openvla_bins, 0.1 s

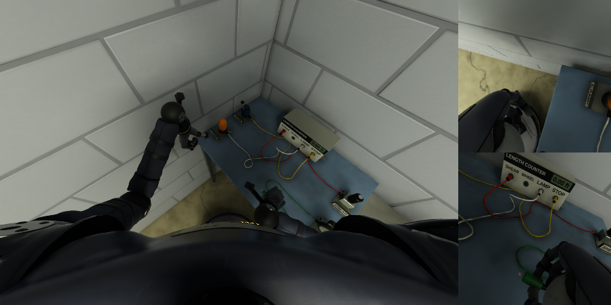R 161 192 682, -15 31 94, 82 -49 29, 4, tips 18 33 106, 18 59 108, 6 45 63, -10 43 56, -22 41 51. L -121 -53 682, 67 25 69, 74 -31 -60, 37, tips 15 -11 113, 15 -83 115, 7 -44 74, -10 -40 66, -21 -39 59. Base. Head 0 62. Camera 744, 0 -47 -88

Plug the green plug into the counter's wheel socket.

131 118 124 128 133 141 0 128 128 128 128 128 128 128 128 128 128 128 128 128 128 128 128 128 128 128 128 128 99 128 128 128 128 128 128 128 128 128 128 128 128 128 128 128 128 128 128 128 128
